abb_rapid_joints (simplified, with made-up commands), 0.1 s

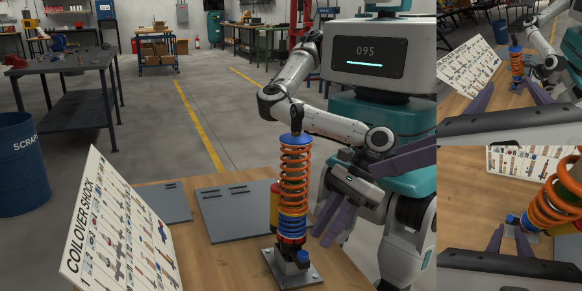R joints 68 -14 -100 85 -139 100 120, 412 104 852, 51 -17 -85, -32 -95 -1, 31. L joints 56 73 -42 95 -49 81 -64, 450 256 1110, 8 -82 -57, -99 -10 0, 88. Torso joints 400. Base. Camera 984 512 1357, -54 -76 -37, -81 59 -4
T_ROB_R: MoveAbsJ [68.1,-13.8,-100.4,84.9,-138.7,99.9,120.0], v10, fine, tool0;
T_ROB_R: g_MoveTo 30.7;
T_ROB_L: MoveAbsJ [56.0,72.5,-41.9,94.9,-48.7,81.3,-63.7], v10, fine, tool0;
T_ROB_L: g_MoveTo 87.6;
Set_torso [400.4];
Set_base [0.0,0.0,0.0];

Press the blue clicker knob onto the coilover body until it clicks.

T_ROB_R: MoveAbsJ [69.4,-13.0,-96.0,91.9,-130.4,99.8,115.7], v400, fine, tool0;
T_ROB_R: g_MoveTo 56.8;
T_ROB_L: MoveAbsJ [56.0,72.5,-41.9,94.9,-48.7,81.2,-63.7], v10, fine, tool0;
Set_base [0.1,-0.1,0.0];
